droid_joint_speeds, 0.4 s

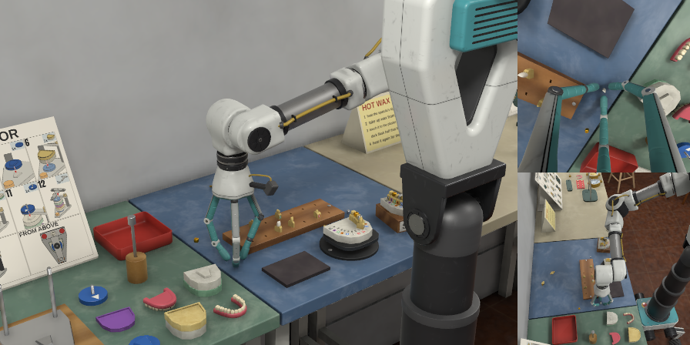R joints 61 12 -99 94 60 -79 -3, 469 84 13, 0 0 -100, 0 100 0, 22, tips 0 -17 200, 15 9 200, -15 9 200. Torso joints 514. Base. Camera -753 878 869, 74 -52 -42, -58 -82 -1

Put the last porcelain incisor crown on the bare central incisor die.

[0.04, 0.02, 0.03, 0.07, 0.03, -0.06, 0.02, 0.88, 0.000, 0.000, 0.000, 0.000, 0.000, 0.000, 0.000, 0.000, 0.000, 0.000, 0.000, 0.000, 0.000]
